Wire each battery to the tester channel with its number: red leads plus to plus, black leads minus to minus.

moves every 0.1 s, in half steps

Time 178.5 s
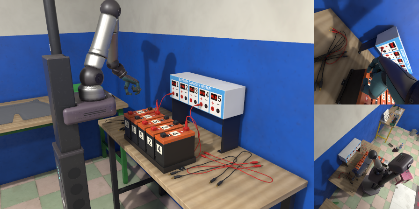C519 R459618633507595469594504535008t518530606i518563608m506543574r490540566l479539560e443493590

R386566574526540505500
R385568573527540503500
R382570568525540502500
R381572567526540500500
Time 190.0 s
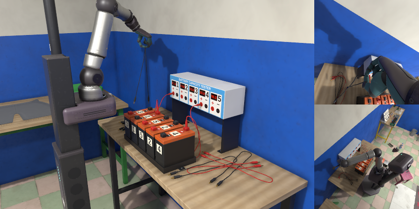C519 R483549673499600507599501513000t518539607i520550608m507545563r490543556l478542551e441487576

R661498509503478499500
R651498507501478498500
R635504505501478498500
R620514505501480498500
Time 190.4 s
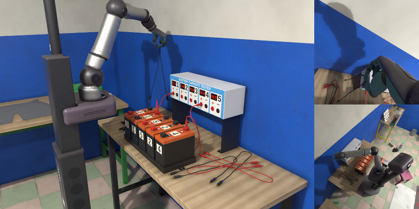C519 R504549675498600506597500524000t518539607i520550608m507545563r490543556l478542551e451492578

R602538504501480498500
R587562504503480499500e554532510
R571592502503480499500e550532510
R554612501502484501500e547532511
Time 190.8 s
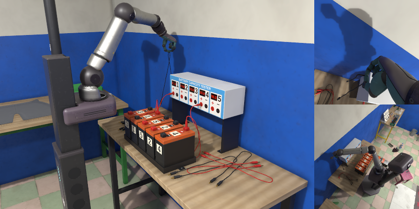C519 R519557677498600507594500534000t518539607i520550608m507545563r490543556l478542551e460497580

R538622499500488500500e542530513
R522618499500492500500e534526517
R510602496
R500586496
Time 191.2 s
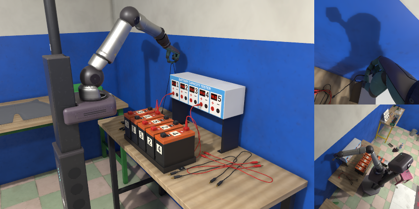C519 R524578677497600506592500540000t518539607i520550608m507545563r490543556l478542551e466501582

R492564492
R489550491
R485538489
R482532490
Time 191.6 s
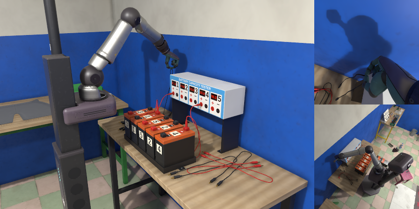C519 R523586676497600506592500540000t518539607i520550608m507545563r490543556l478542551e467502583

R482528490
R482528490
R482528490
R481528490
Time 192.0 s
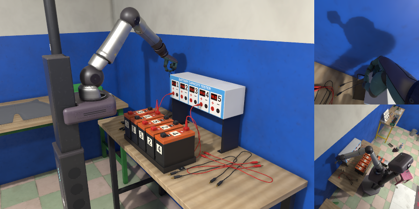C519 R520591675497600506592500540000t518539607i520550608m507545563r490543556l478542551e466502584

R471528486
R458532480
R438538472
R418546463
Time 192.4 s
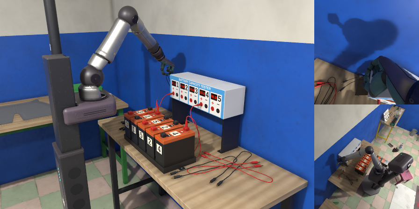C519 R515595673497600506592500540000t518539607i520550608m507545563r490543556l478542551e464500584

R399556455e445472507
R389568449
R383580448
R381592448
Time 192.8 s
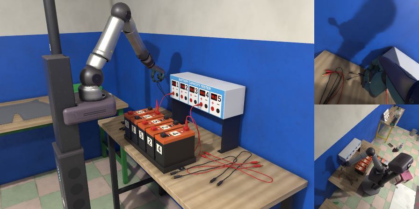C519 R497607665497600507592500540000t518539607i520550608m507545563r490543556l478542551e455496585

R381604448
R381614448
R381622448
R381630448
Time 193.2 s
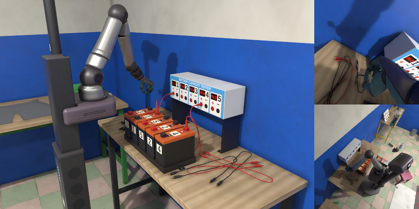C519 R479625657497600506592500540000t518539607i520550608m507545563r490543556l478542551e450497593

R379638447e527572594
R379644447
R380650449
R380656449
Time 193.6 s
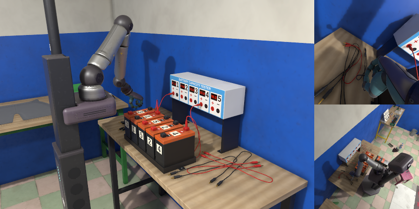C519 R461648649497600506592500540000t518539607i520550608m507545563r490543556l478542551e454510609

R383656453
R391648454
R412622461
R435594468
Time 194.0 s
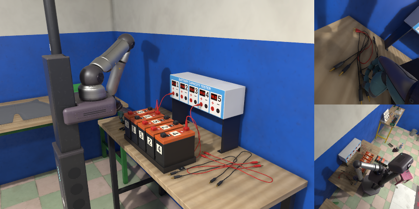C519 R446668643497600506592500540000t518539607i520550608m507545563r490543556l478542551e454535628

R461558479
R479530487
hold
hold
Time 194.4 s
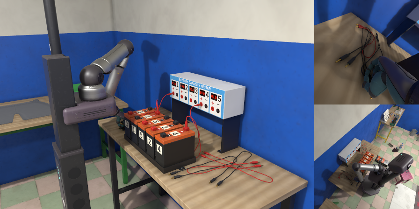C519 R441675641497600507592500540000t518539607i520551608m507545563r490543556l478542551e452543632

hold
hold
hold
R499498497500500500500
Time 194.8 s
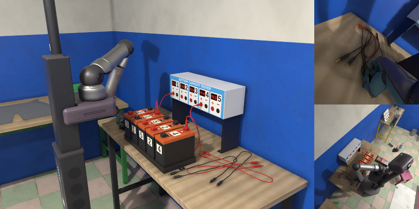C519 R441675641497600507592500540000t518539607i520551608m507545563r490543556l478542551e452544632

hold
hold
hold
hold
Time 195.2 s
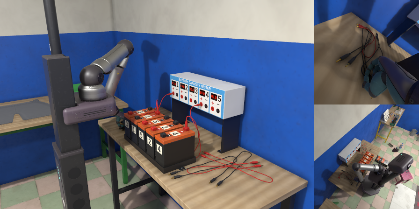C519 R441675641497600507592500540000t518539607i520550608m507545563r490543556l478542551e452543632

hold
hold
hold
hold
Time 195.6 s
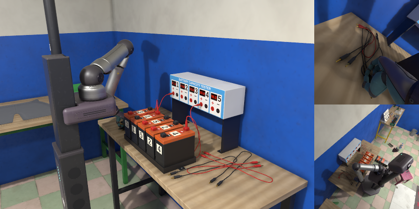C519 R441675641497600506592500540000t518539607i520550608m507545563r490543556l478542551e452543632

Ri502489492
Rt501507495i501496495m500499504r500499502l500500501
Rt500498500i499506499m500498507r500498507l501498506
Rt500493500i498511500m500499506r500498506l501498507
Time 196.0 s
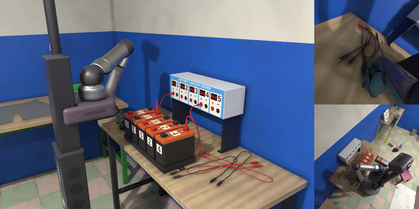C519 R441675641497600506592500540000t518539606i520553607m507544568r490541560l479540555e452543632

Rt500491501i498512500m500499508
Rt499491502i498508501m500500506r500500502l500499504
Rt500496500i500502500m500499503r500500502l500500502
Rt500500499m500501501r500500502l500500501
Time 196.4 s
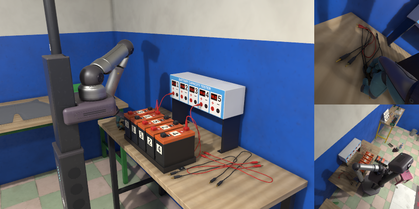C519 R441675641497600506592500540008t518530607i518563608m507543574r490541564l479539559e452543632

Rr500500502
Rr500500502
R499498497
R499492497
R500478496
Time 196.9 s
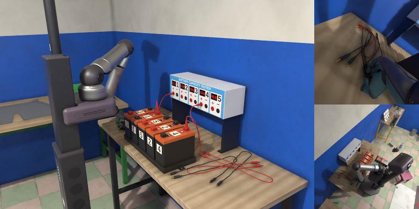C519 R441675641497600506592500540007t518531606i518563608m507544574r490540566l479539559e452543632

R500448496
R500428496
R500438496
R499462497
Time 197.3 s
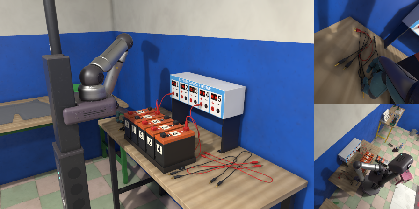C519 R441666641497600507592500540007t518531606i518563608m507544574r490540566l479539559e452534629

R499484497
hold
hold
hold
R510492502500504500500t499497500i499503500
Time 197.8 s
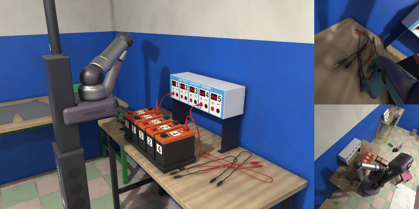C519 R441664641497600506592500540007t518531606i518563608m507544574r490540566l479539559e451532628

R523486508498510499500
R546482519496520498500t500498500
R568482529494528498500i500501500
R592486539493538497500
